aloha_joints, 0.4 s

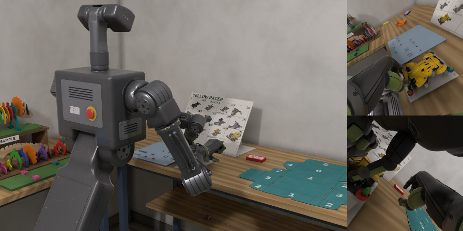R joints 17 21 -41 92 -50 -42 69, 590 -140 66, 71 -13 -69, 71 12 70, 17, tips 15 24 124, 15 70 125, 7 44 74, -10 40 66, -21 39 60. L joints 65 -10 -89 56 38 -109 156, 521 -15 56, 25 -2 -97, -7 -100 0, 0, tips 15 -36 123, 16 -58 125, 7 -44 68, -10 -41 61, -21 -40 55. Torso joints 455. Base. Camera -904 -1023 664, 77 59 -23, 61 -80 0
[1.136, -0.170, -1.548, 0.980, 0.663, -1.898, 2.718, 0.00, 0.015, -0.036, 0.123, 0.016, -0.058, 0.125, 0.007, -0.044, 0.068, -0.010, -0.041, 0.061, -0.021, -0.040, 0.055, 0.297, 0.360, -0.718, 1.605, -0.874, -0.725, 1.197, 0.18, 0.015, 0.024, 0.124, 0.015, 0.070, 0.125, 0.007, 0.044, 0.074, -0.010, 0.040, 0.066, -0.021, 0.039, 0.060, 0.455, 0.000, 0.000, 0.000]

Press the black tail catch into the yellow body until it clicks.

[1.129, -0.213, -1.521, 0.887, 0.669, -1.909, 2.752, 0.00, 0.017, -0.055, 0.116, 0.019, -0.040, 0.117, 0.007, -0.044, 0.067, -0.010, -0.042, 0.060, -0.022, -0.040, 0.054, 0.297, 0.360, -0.718, 1.604, -0.874, -0.724, 1.197, 0.18, 0.015, 0.024, 0.124, 0.015, 0.070, 0.125, 0.006, 0.043, 0.073, -0.010, 0.040, 0.066, -0.021, 0.039, 0.059, 0.455, 0.000, 0.000, 0.000]
